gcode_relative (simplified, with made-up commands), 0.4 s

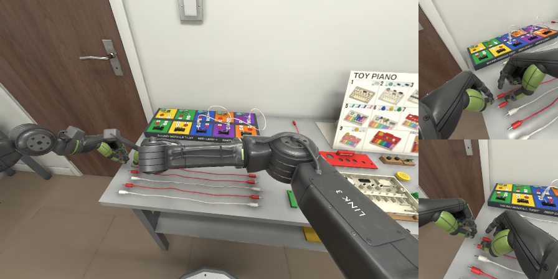R 427 291 53, -2 63 -78, 100 0 -2, 11, tips 15 29 125, 15 66 126, 7 44 74, -10 40 66, -21 39 59. L 429 336 53, -2 -42 -91, -100 7 -1, 0, tips 14 -41 125, 17 -52 126, 6 -43 69, -10 -41 62, -22 -40 56. Base. Head 6 42. Camera 103 13 465, 74 7 -67, 10 -100 0

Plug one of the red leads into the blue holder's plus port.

T1 G91 G1 X0.0 Y2.6 Z-11.8 A0.0 B0.0 C0.0 S10.5
T2 G91 G1 X0.1 Y0.5 Z-10.3 A0.1 B0.3 C0.1 S0.0
T2 M100 (thumb) -0.4 1.2 0.1
T2 M100 (middle) 0.0 -1.0 -0.8
